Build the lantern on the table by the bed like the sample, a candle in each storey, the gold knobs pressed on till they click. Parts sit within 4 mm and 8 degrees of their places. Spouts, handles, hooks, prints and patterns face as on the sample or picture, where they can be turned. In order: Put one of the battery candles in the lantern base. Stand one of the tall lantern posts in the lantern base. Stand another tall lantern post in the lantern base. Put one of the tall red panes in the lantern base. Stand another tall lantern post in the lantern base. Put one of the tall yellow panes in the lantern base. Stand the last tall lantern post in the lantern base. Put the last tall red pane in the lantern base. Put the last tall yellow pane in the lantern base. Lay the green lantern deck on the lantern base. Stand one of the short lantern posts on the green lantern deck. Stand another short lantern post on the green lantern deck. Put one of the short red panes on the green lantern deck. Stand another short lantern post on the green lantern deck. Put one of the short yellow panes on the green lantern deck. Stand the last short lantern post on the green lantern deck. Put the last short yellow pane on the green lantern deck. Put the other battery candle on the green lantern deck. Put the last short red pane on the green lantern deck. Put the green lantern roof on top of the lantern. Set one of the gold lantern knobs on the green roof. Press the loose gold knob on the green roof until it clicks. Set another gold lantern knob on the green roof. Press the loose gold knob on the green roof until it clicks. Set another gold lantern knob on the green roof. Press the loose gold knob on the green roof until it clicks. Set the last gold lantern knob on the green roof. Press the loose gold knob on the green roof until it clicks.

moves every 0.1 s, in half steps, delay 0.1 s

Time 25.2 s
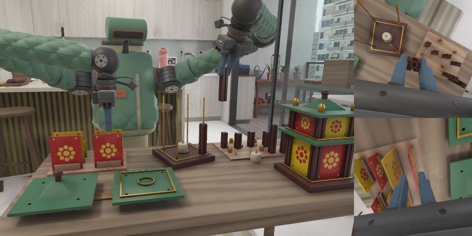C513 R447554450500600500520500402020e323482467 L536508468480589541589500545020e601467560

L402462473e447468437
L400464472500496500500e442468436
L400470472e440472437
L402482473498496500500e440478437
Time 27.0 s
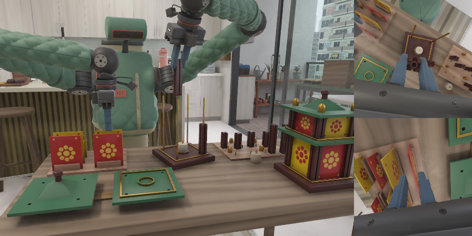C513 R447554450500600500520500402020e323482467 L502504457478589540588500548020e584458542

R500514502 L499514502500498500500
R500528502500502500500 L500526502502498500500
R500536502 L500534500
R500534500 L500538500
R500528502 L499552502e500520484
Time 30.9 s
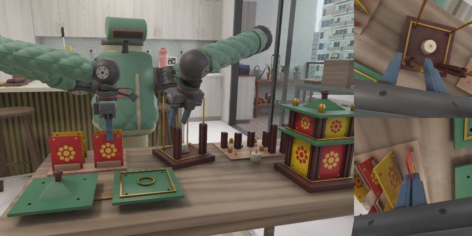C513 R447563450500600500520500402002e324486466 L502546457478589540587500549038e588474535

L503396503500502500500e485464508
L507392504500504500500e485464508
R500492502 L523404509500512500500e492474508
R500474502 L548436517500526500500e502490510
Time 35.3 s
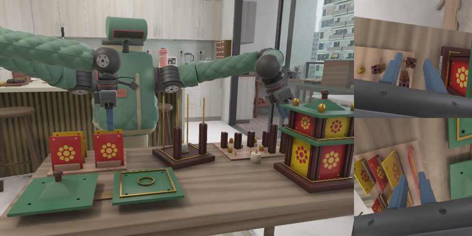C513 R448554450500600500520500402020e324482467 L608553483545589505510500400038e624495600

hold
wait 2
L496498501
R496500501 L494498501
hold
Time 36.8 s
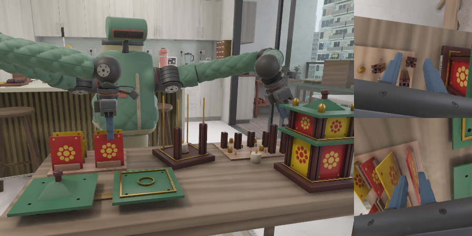C513 R448562450499600500519500402020e324486465 L608552483545589505510500400038e624495600

hold
hold
R498502500500500500480
hold
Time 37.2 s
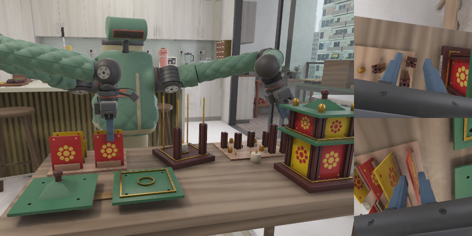C513 R448563450499600500519500402020e324486465 L608552483545589505510500400038e624495600

hold
hold
R499490502
R499472502e505486503
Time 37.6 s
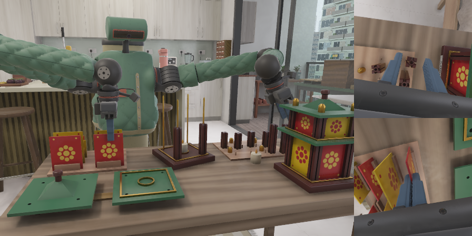C513 R448562450499600500519500402002e324486465 L608552483545589505510500400038e624495600

R499454502e504476507 Le497490488
R500442502e506474507
R509428504500498500500e514470505
R522416505500496500500e526462504
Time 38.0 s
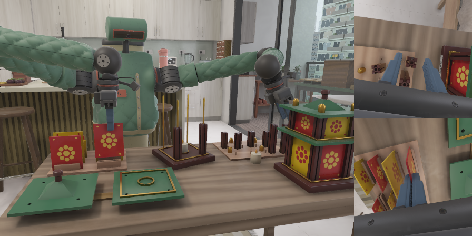C513 R449550450500600500520500402002e324480468 L608552483545589505510500400038e623495600

R539410509500494500500e543458499
R553414513500492500500e557458496
R564422515500492500500e568462493
R570428517500490500500e576464491
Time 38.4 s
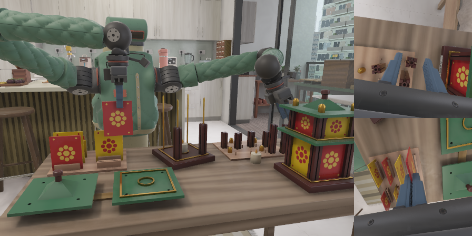C513 R459532452499600500525500403002e334471468 L608553483545589505510500400038e623495600

R579436519500490500500e586466490
R584440520500488498500e591468491
R587446519500488498500e595474492
R587450519500488500500e597476494
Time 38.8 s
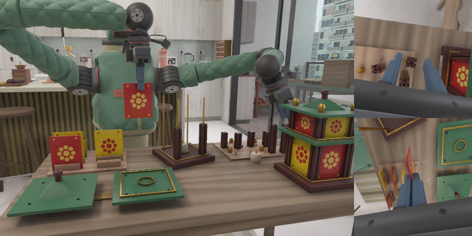C513 R477519456500600500533500406002e351464467 L608552483545589505510500400038e623495600

R588452521500488500500e600478497
R588452521500488500500e601480499
R590450520500488498500e602484503
R590450520500488498500e603484507
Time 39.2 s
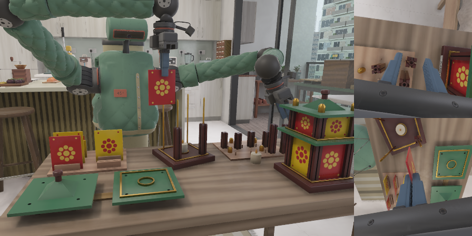C513 R497509460499600500541501409002e370458467 L608552483545589505510500400038e623494600

R585458519498488499500
R579466519498490500500
R559482514500492500500
R535502509
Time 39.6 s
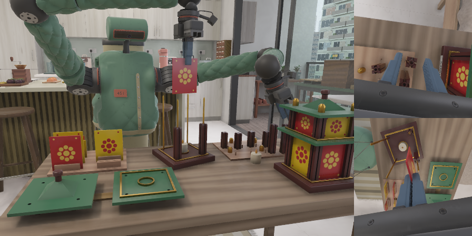C513 R514502463499600500548500412002e387456469 L608553483545589505510500400038e623494600

R516510504500498498500
hold
R499502502
hold
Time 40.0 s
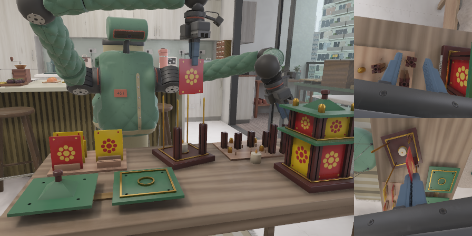C513 R516503463500600500548500413002e389457469 L608552483545589505510500400038e623494600

hold
R498518500 L499516502
R498536500 L498532500
R498556500499500502500e516520490 L498544500
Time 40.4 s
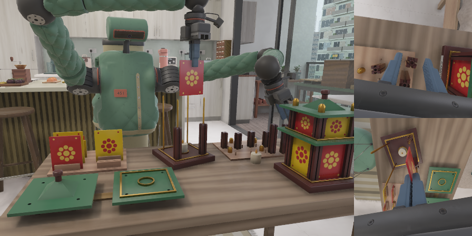C513 R516506463499600499548500413002e389458468 L608555483545589505510500401038e623495600

R499566502e520522491 L498546500
R499576504499500504500e522528488 L497536503
R499580504497500505500 L497524505
R499568502 L497510503
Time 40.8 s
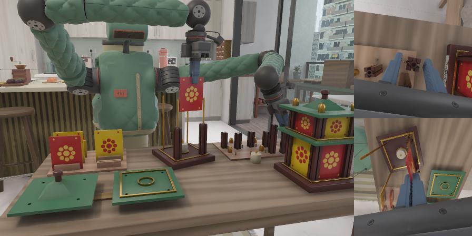C513 R517522464496600498548500413002e391462466 L608563483545589505510500400038e624498599

R497552503
R496534501
R497522503
R499512502501500498500
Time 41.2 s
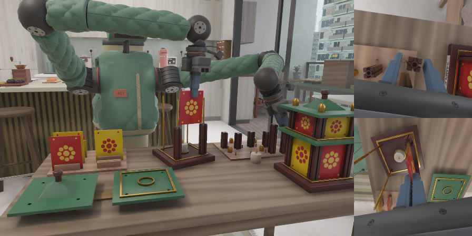C513 R516530464496600498548500413002e392466464 L608564483545589505510500400038e624498599

R501506504
R500504502501500498500
R498506500501500498500
R496514499501500496500
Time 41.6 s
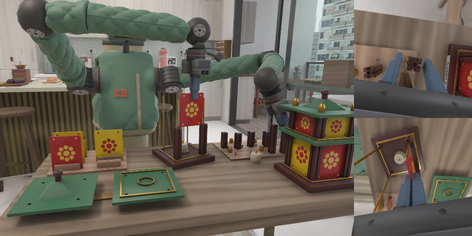C513 R517531464498600499548500413002e391467463 L608564483545589505510500400038e624498599

R494524500501500496500
R494540500
R496556501e512528489
R497576503e517534487
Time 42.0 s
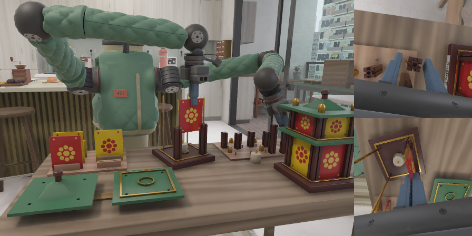C513 R516540464499600500548500413002e390472461 L608564483545589505510500400038e624498599

R496584501e517540485
R496580501e517542485
R498566500
R499546502
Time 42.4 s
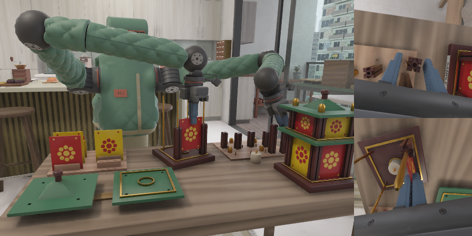C513 R516556463499600500548500413002e392478459 L608564483545589505510500400038e624498599

R497528503
hold
R498502500
L498500500
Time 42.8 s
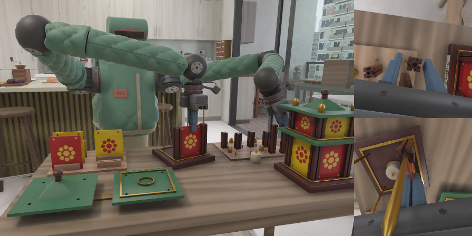C513 R516559464499600499549500413002e392480458 L608564483545589505510500400038e624498599

hold
R499502502500500500518 L498500500500500500461
hold
hold
hold
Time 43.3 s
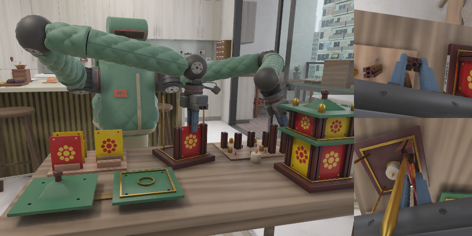C513 R516559464499600500549500413020e392480458 L608564483545589505510500400020e624498599

R498496500 L499496502
R496480501 L499480502
R496462501 L498460500
R497440503 L496434501e495476495
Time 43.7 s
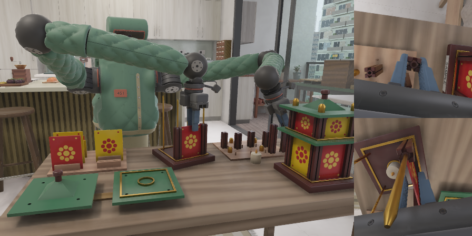C513 R516555464499600500548500413020e391479459 L608560483545589505510500400020e624497600

R496426501 L497416503e493470496
R492412500 L494400501e493470496
R484400500500502500500 L492394500500502500500e490466492
R463404499500504500500 L477394500500506500500e487458489
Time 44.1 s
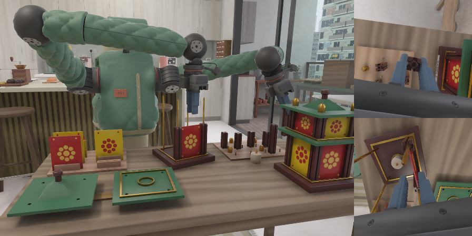C513 R515538463499600500548500412020e388470462 L607540483545589504509500400020e622491601

R439418497500506500500 L461398500500510498500
R414446493500506500500e428476508 L440406499500516498500
R399478493500508500500e416490503 L423424497500522500500
R392502490500510500500e409504501 L408444495500526500500
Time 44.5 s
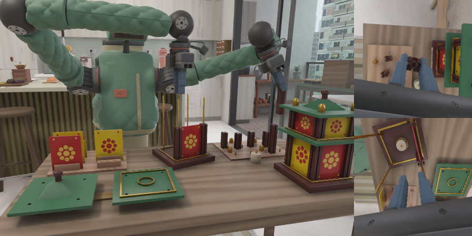C513 R499525462500600499544500410020e372465464 L596521482545589499498499400020e620483599

R393516492500510500500e407512501 L398458495500528500500
R395526494502508500500e410518502 L394474498502530500500
R393526494502508500500e406520505 L390478497500532500500
R393524492500508500500e407522507 L387480496500532502500
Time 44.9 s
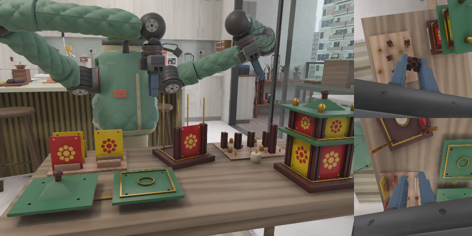C513 R476530460500600500538500407020e350467465 L574514481544589489476500403020e617476594

R395524492500508502500e410520513 L390480497500530502500
R393526492500510502500 L388482498500532500500
R393526492500510500500 L388482498500532500500e472464454
R393524492500510500500 L386480496500532502500e469460450
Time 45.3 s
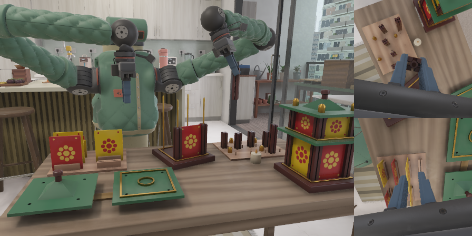C513 R454535459500600500532500405020e328472469 L551510480541589479455500411020e612469586

R393524492500508500500 L387480496500530502500e466462449
R395526494500508500500 L390482497500530500500e464464447
R393530492500510500500 L387480496500532500500e461462446
R397532491500510500500 L387480496500532500500e459462444
